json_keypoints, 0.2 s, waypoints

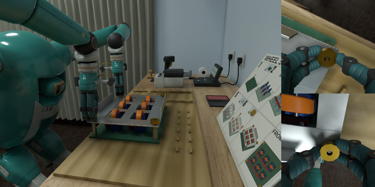R 393 -134 843, -1 -1 -100, 18 -98 1, 19, tips 0 -18 144, 12 18 146, -12 17 146. L 392 145 844, 1 -1 -100, -37 93 -1, 18, tips 0 18 144, 12 -17 146, -12 -17 146. Base. Camera 680 -649 1083, -22 93 -29, 98 22 -4
{"right": {"points": [394.3, -132.8, 963.0, 389.0, -115.2, 842.9, 396.2, -153.1, 843.2], "thumb": [0.0, -17.8, 144.1], "index": [11.5, 18.5, 145.8], "middle": [-11.5, 17.3, 145.9]}, "left": {"points": [391.4, 145.7, 964.2, 385.1, 162.9, 844.1, 399.4, 127.2, 844.4], "thumb": [0.0, 18.3, 144.2], "index": [11.5, -17.4, 145.9], "middle": [-11.5, -16.9, 145.7]}, "base": [0.0, 0.0, 0.000]}

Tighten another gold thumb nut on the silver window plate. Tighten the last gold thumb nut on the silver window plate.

{"right": {"points": [394.9, -132.5, 965.0, 391.1, -121.5, 845.0, 395.8, -145.7, 845.1], "thumb": [0.0, -10.8, 142.1], "index": [11.5, 13.5, 144.8], "middle": [-11.5, 12.3, 144.9]}, "left": {"points": [391.5, 145.7, 965.2, 387.7, 156.4, 845.1, 396.8, 133.8, 845.3], "thumb": [0.0, 14.4, 143.2], "index": [11.5, -13.4, 144.9], "middle": [-11.5, -13.9, 144.6]}, "base": [0.1, 0.0, 0.000]}
